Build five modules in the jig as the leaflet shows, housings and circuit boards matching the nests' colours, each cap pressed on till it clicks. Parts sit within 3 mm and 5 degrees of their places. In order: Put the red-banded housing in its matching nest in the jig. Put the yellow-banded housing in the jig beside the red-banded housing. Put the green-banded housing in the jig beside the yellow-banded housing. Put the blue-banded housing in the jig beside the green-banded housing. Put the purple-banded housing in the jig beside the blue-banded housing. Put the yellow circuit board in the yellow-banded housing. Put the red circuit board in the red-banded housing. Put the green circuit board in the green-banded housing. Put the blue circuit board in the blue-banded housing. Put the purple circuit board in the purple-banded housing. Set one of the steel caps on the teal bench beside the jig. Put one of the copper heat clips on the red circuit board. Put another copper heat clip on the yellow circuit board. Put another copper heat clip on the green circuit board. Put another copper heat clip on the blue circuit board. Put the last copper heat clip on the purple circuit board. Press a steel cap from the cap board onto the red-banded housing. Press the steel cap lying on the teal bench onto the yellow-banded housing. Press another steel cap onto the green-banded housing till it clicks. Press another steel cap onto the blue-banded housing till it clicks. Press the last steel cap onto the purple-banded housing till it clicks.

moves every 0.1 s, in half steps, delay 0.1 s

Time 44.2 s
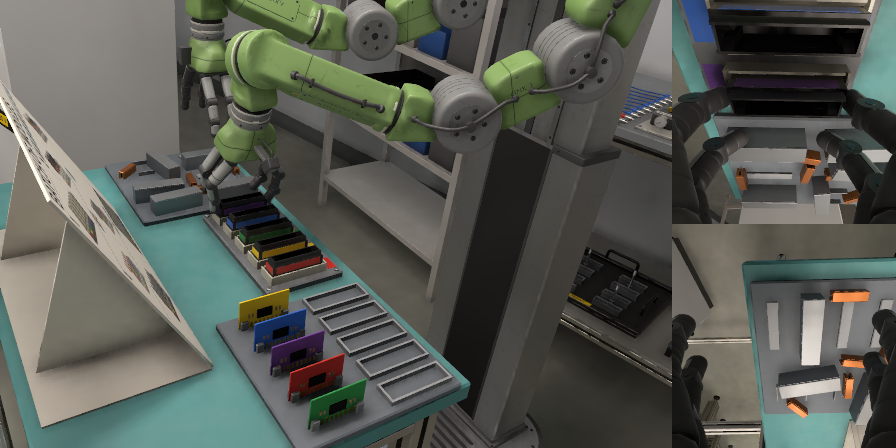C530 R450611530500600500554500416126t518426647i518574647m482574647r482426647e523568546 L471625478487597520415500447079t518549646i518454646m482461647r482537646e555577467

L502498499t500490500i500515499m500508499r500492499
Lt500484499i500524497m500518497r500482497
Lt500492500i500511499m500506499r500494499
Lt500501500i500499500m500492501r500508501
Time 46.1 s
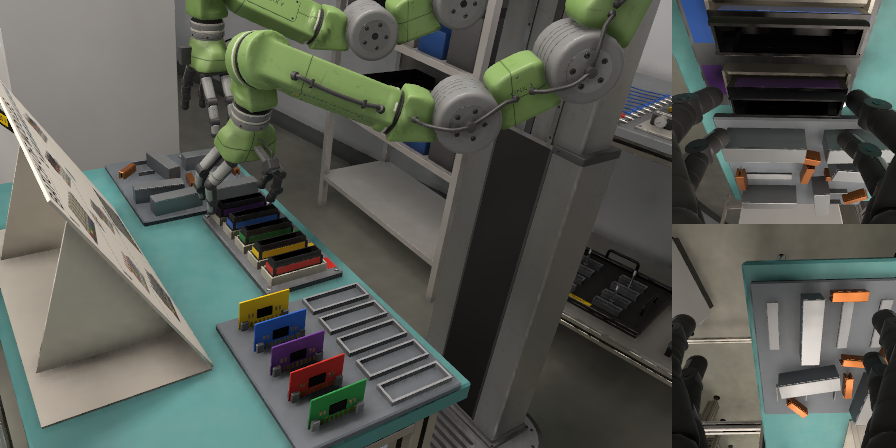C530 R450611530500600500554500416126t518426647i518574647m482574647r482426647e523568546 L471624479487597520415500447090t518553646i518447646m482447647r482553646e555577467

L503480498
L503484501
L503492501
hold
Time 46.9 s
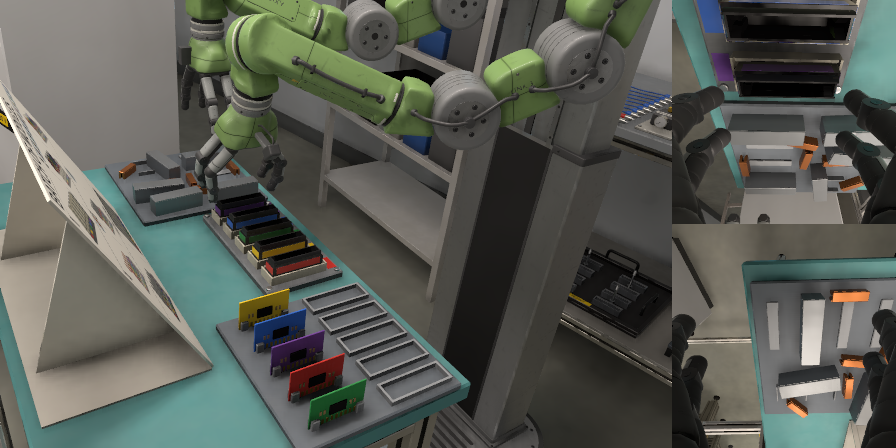C530 R450611530500600500554500416126t518426647i518574647m482574647r482426647e523568546 L471616478487597520416499446079t518547646i518452646m482452647r482547646e554574467

L514480458496474498500t500493500i500512500m500512500r500487500
L523492424496452493500t500496500i500512500m500512500r500488500
L529498396495434492500t500496500i500512500m500512500r500488500
L533500380494422490500t500492500i500512500m500512500r500488500
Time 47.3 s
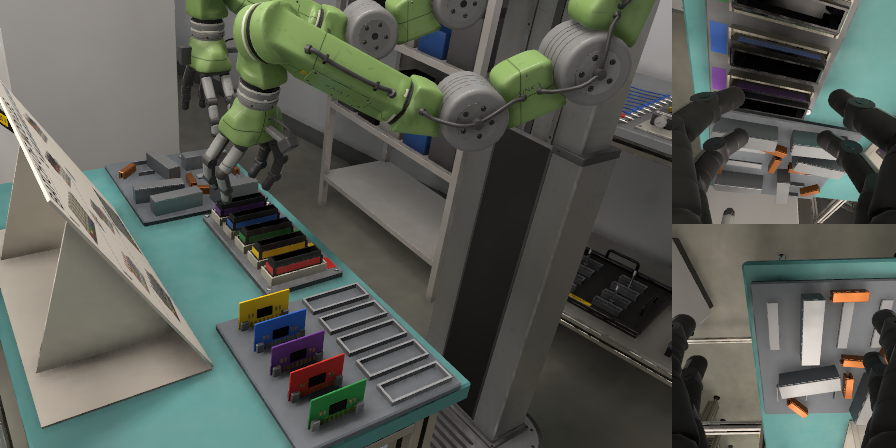C530 R450611531500600500554500416126t518426647i518574647m482574647r482426647e523568546 L475614463485598512439500421056t518539646i518467647m482467647r482532646e558575463

L533498373492418488500t500488500i500512500m500512500r500488500
L533498370494418487500t500488500i500512500m500512500r500488500
L533500370496418486500t500488500i500512500m500512500r500489500
L533500373499418487500t500488500i500505500m500505500r500495500
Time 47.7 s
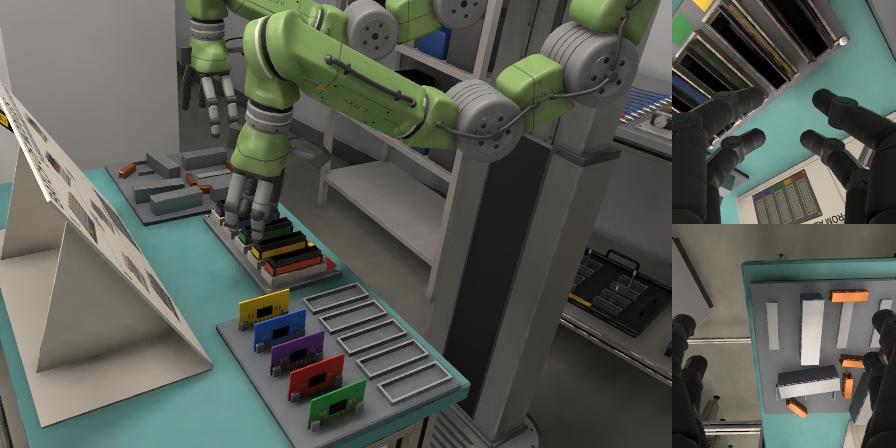C530 R450611530500600500554500416126t518426647i518574647m482574647r482426647e523568546 L482614434491600501497500400028t518525646i518481647m482481647r482518647e558575455

L531498374501420487500t500490500i500505500m500505500r500496500
L528498392502430489500t500493498i500513496m500513496r500488496
L523500417502446492500t500499500i500502500m500502500r500498500
L514506451500468496500t500494498i500508497m500508497r500492497
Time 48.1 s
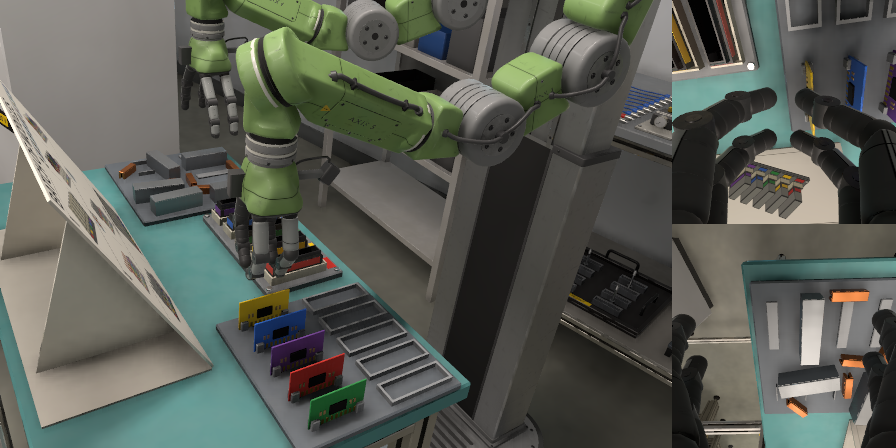C530 R450611530500600500554500416126t518426647i518574647m482574647r482426647e523568546 L488614409499600500550501413010t518515646i518489645m482489645r482511645e555571445

L507510481499488498500t500485494i500517491m500517491r500483491
L503508498t500500501i500496501m500496501r500504501
Lr500508504
hold
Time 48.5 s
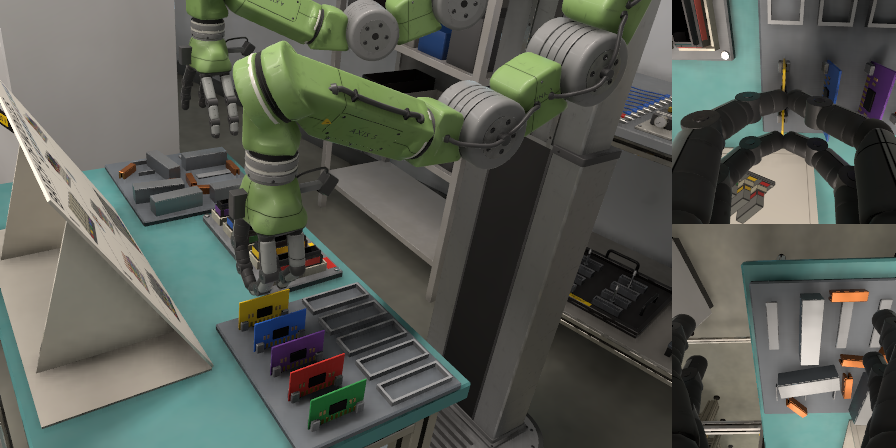C530 R450611530500600500554500416126t518426647i518574647m482574647r482426647e523568546 L488616408500600500552500415009t518513646i518488645m482488646r482512646e555571444

hold
hold
L504502500r500501500
L503514501
L503526501
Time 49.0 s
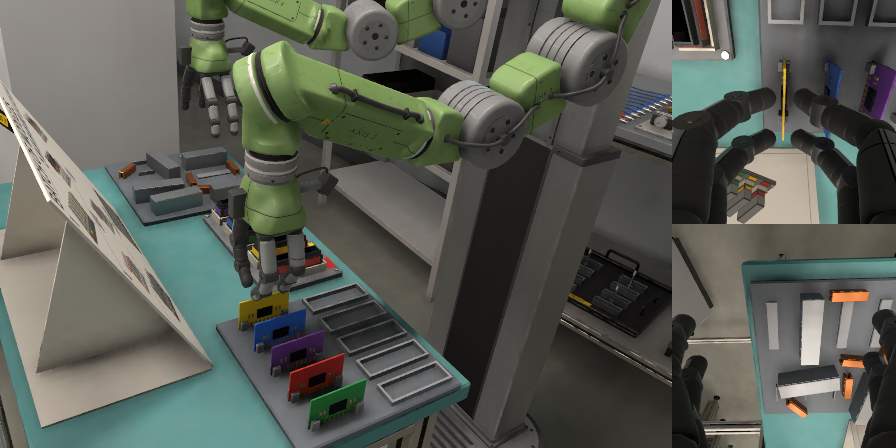C530 R450611530500600500554500416126t518426647i518574647m482574647r482426647e523568546 L488617408500600500552500415012t518514647i518486646m482486646r482514647e555572444

L501524502
L502516499500500500500
L502506499
hold
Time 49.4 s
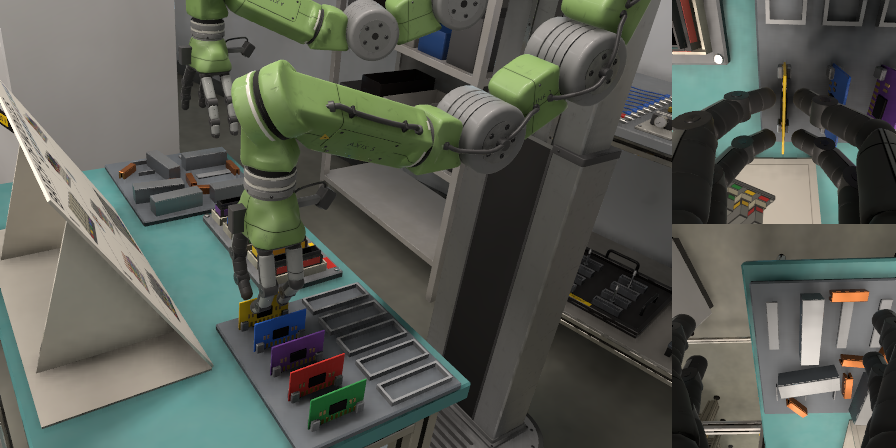C530 R450611530500600500554500416126t518426647i518574647m482574647r482426647e523568546 L488622408500600500552500415012t518514647i518486646m482486646r482514647e555573444

hold
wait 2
L504500502
hold
hold
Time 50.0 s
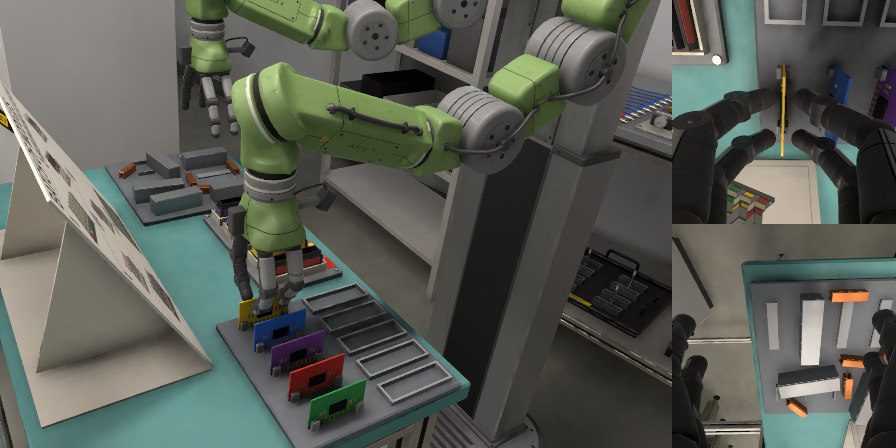C530 R450611530500600500554500416126t518426647i518574647m482574647r482426647e523568546 L488622408500600500552500415012t518514647i518486646m482486646r482514647e555574444

L501498502
hold
hold
Lt500495500i500504501m500504501r500494500
hold
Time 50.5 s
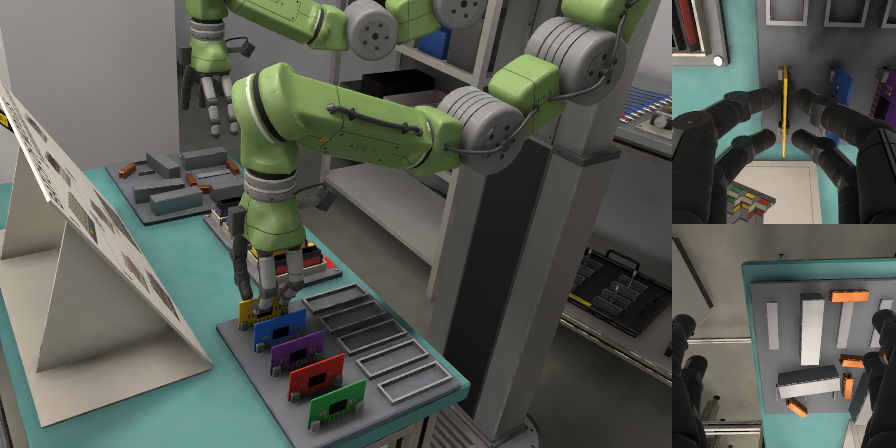C530 R450611530500600500554500416126t518426647i518574647m482574647r482426647e523568546 L488622408500600500552500415012t518514647i518486646m482486646r482514647e555574444

Lt500495500i500505500m500505500r500494500
Lt500495500i500506500m500506500r500494500
Lt500495500i500506500m500506500r500495500
Lt500499499i500501499m500502499r500498499
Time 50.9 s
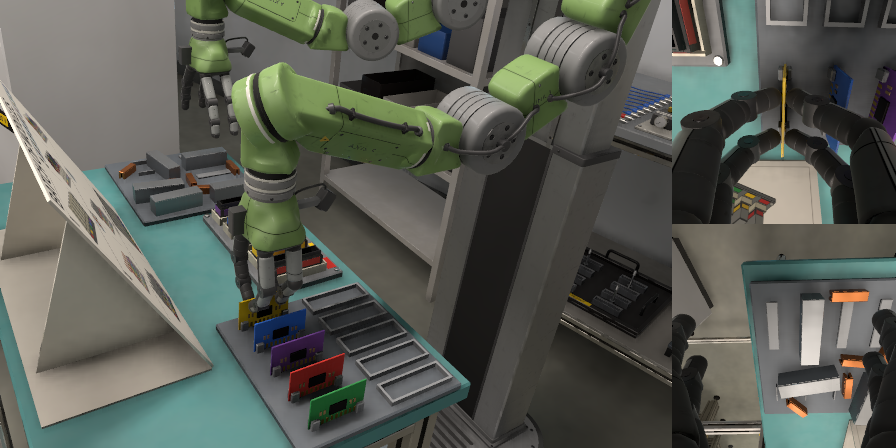C530 R450611530500600500554500416126t518426647i518574647m482574647r482426647e523568546 L488622408500600500552500415000t518507647i518491647m482491647r482507647e555574444

L503488501t500488494i500518490m500518490r500482490
L503468501t500477485i500533477m500533477r500466476
L503448508t500470479i500541468m500542467r500458466
L503436524502500499500m500541468r500459467
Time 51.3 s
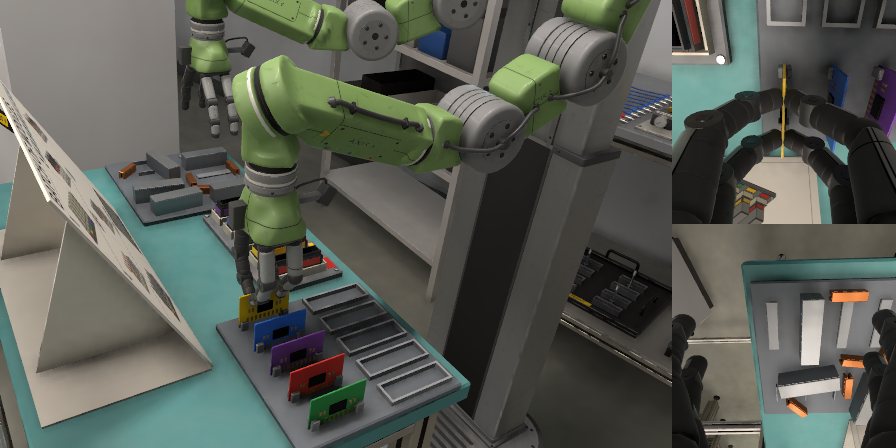C530 R450611530500600500554500416126t518426647i518574647m482574647r482426647e523568546 L488617408500600500552500415000t518505645i518493645m482494646r482505646e555572444

L504448552502500496500t500472481r500460468
L506474584503498493500
L508492609505498492500
L508498621505500492500
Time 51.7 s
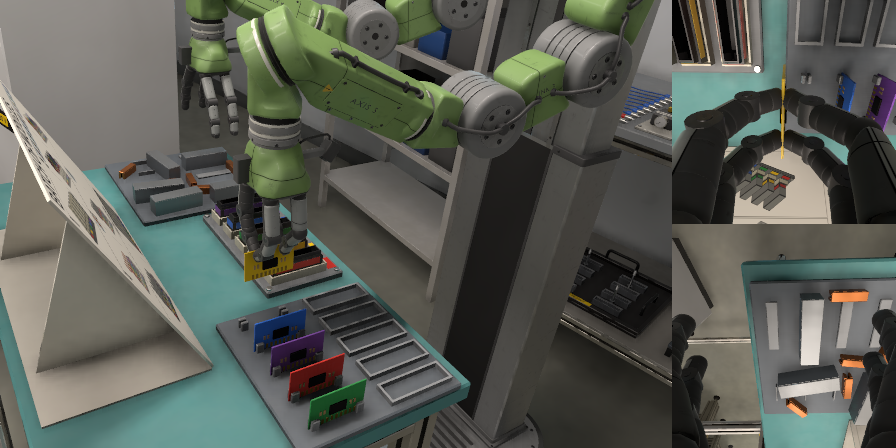C530 R450611530500600500554500416126t518426647i518574647m482574647r482426647e523568546 L489608422502600501553500415000t518504645i518493645m482494646r482505645e556569451

L507500612505500492500
L507500590506498494500
L505504561504498495500
L504512528
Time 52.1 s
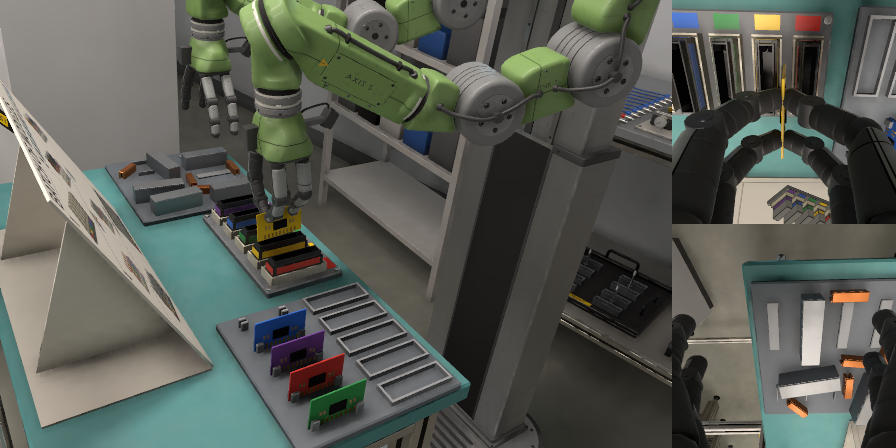C530 R450611531500600500554500416126t518426647i518574647m482574647r482426647e523568546 L490608444507600504554500416000t518504645i518493645m482494646r482505645e558569459

L504514510
L503506501503500501500
hold
L503498501
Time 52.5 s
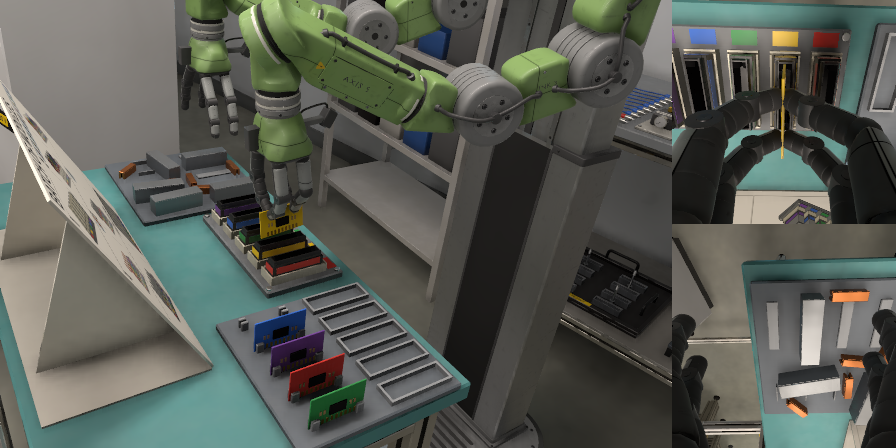C530 R450611530500600500554500416126t518426647i518574647m482574647r482426647e523568546 L490610446507600505554500416000t518504645i518493645m482494646r482505645e558570459

hold
L504502500
L505508497503502501500
L502514496
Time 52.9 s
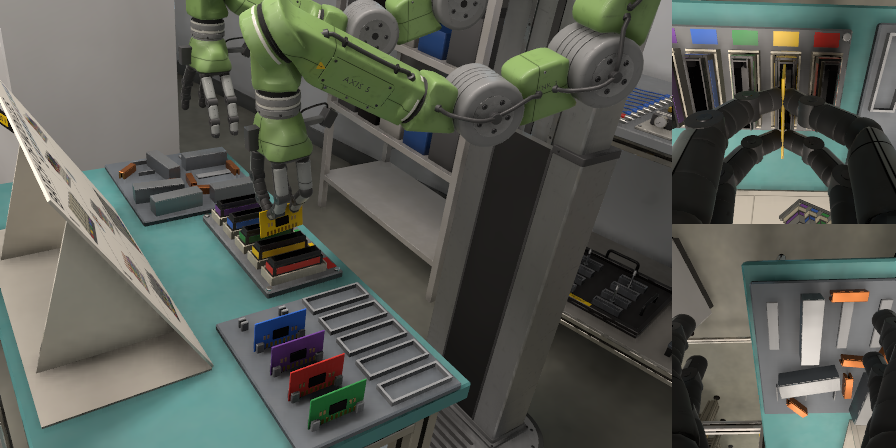C530 R450611531500600500554500416126t518426647i518574647m482574647r482426647e523568546 L491611446507600505553500415000t518504645i518493645m482494646r482505645e558571459

L498516497e498506497
L501520497499500503500e504508500
L504522500497500507500e516518506
L509524504495500510500
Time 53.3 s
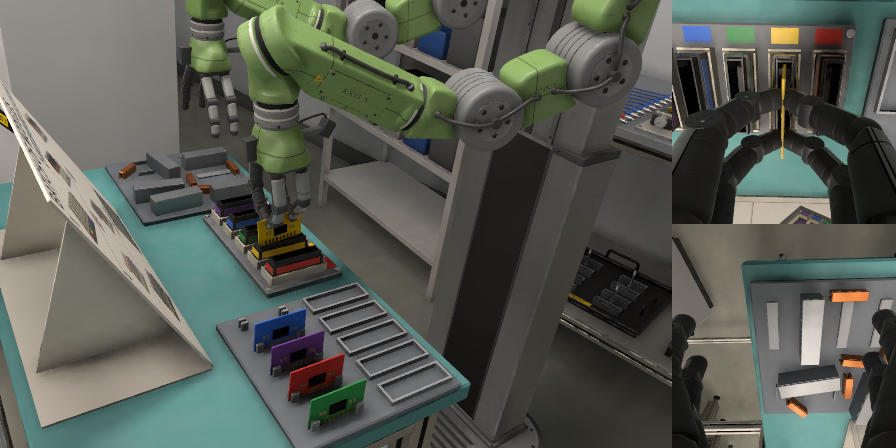C530 R450611530500600500554500416126t518426647i518574647m482574647r482426647e523568546 L490615445506600506553502415000t518504645i518493645m482494646r482505645e560573459

L510522505493500511500
L508518505494500509500
L504512502
L502508499
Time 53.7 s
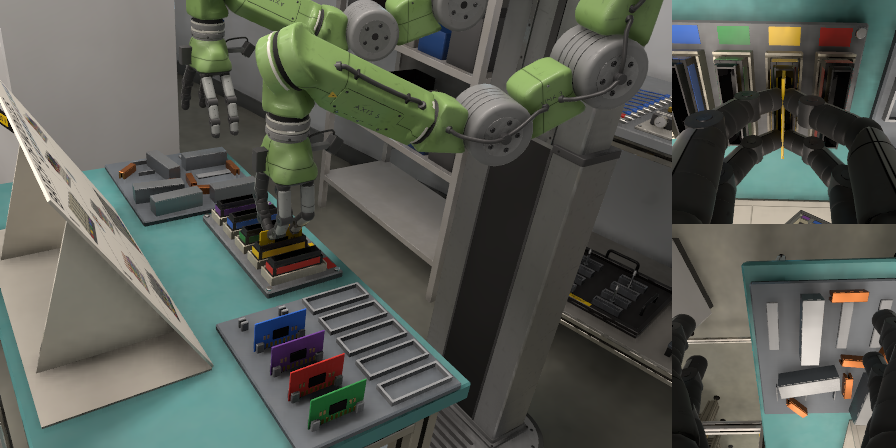C530 R450611530500600500554500416126t518426647i518574647m482574647r482426647e523568546 L491620446500600501553501415000t518504645i518493645m482494646r482505645e564578461

hold
hold
hold
hold
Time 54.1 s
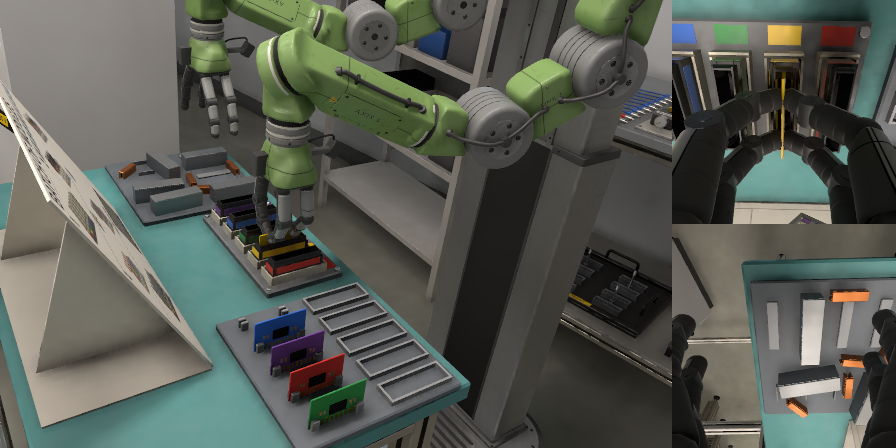C530 R450611530500600500554500416126t518426647i518574647m482574647r482426647e523568546 L491621446500600501553501415000t518504645i518493645m482494646r482505645e564579461

Lt500485492i500523487m500523487r500477487
Lt500499500i500501500m500501500r500499500
Lt500501500i500499500m500499500r500501500
Lt500501500i500499500m500499500r500501500
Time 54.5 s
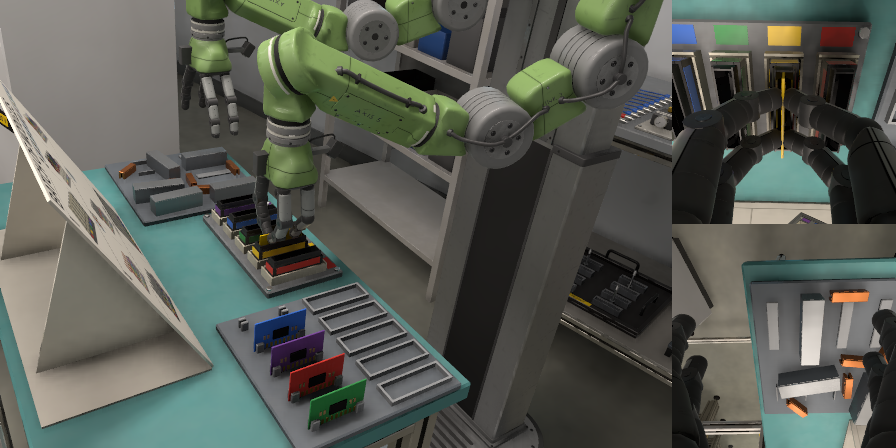C530 R450611530500600500554500416126t518426647i518574647m482574647r482426647e523568546 L491621446499600501553501415000t518506646i518491646m482492646r482507646e564579461

Lt500502499i500499499m500499499r500501499
Lt500502499i500498499m500498499r500502499
Lt500506500i500495500m500494500r500507500
Li500495501m500493501r500508501
